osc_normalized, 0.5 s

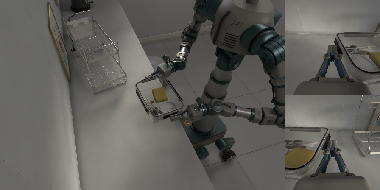R 416 -119 940, 99 13 -8, 13 -99 0, 0. L 415 173 940, 99 -13 -6, -13 -99 1, 0. Base. Camera 780 660 1778, -26 -61 -75, -92 39 0

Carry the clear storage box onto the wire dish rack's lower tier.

[0.001, 0.000, 0.001, 0.000, 0.000, 0.000, 1.00, 0.000, 0.000, 0.000, 0.000, 0.000, 0.000, 1.00, -0.055, -0.131, 0.016]
